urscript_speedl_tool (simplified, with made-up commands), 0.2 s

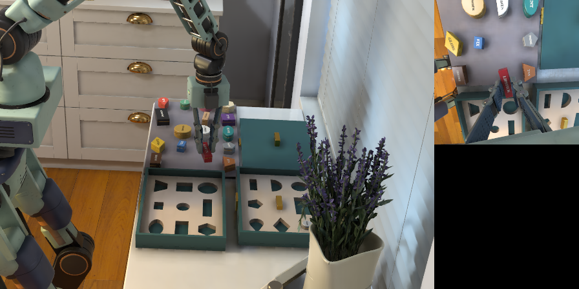R 21 930 1579, 1 100 0, 98 -1 22, 19. Base. Camera 1015, 3 51 86, 100 -5 0

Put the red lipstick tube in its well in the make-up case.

speedl(in_tool([-0.188, -0.028, -0.036, 0.00, -0.02, 0.20]), a=5)
rq_move(229)
set_base([0.000, 0.000, 0.00])
